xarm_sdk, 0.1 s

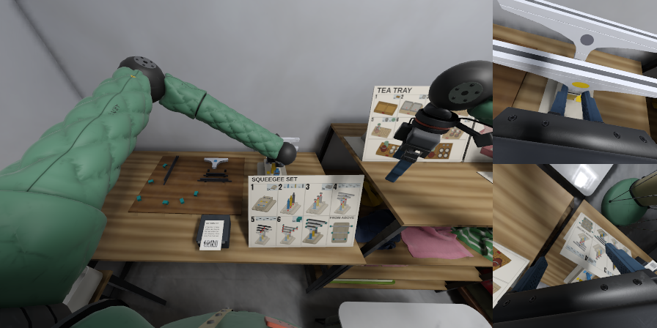R 521 -375 383, 0 1 -100, -82 58 0, 110. L 778 -75 154, 68 6 -73, 9 -100 0, 26. Base. Camera 144 4 700, 73 8 -68, 11 -99 0
right.set_servo_cartesian([521.3, -375.4, 383.3, 179.8, 0.3, -125.1])
right.set_gripper_position(850)
left.set_servo_cartesian([778.4, -74.9, 153.9, 179.7, -42.7, 5.4])
left.set_gripper_position(197)
base.move(0.0, 0.0, 0.0)

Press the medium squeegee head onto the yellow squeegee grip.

right.set_servo_cartesian([521.3, -375.5, 383.4, 179.8, 0.3, -125.1])
left.set_servo_cartesian([777.9, -74.0, 142.8, 179.9, -41.9, 5.2])
left.set_gripper_position(11)
